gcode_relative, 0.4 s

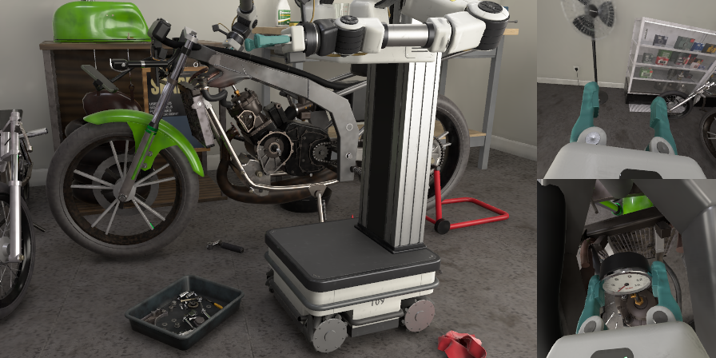R 236 -627 776, 60 12 -79, 10 -99 -8, 65. L 428 335 877, 99 -10 -7, -11 -99 -12, 72. Camera 767 1321 910, -34 -90 -29, -94 35 1

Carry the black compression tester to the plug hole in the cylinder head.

T1 G91 G1 X-1.9 Y0.2 Z-3.1 A-0.1 B-0.1 C0.0 S55.5
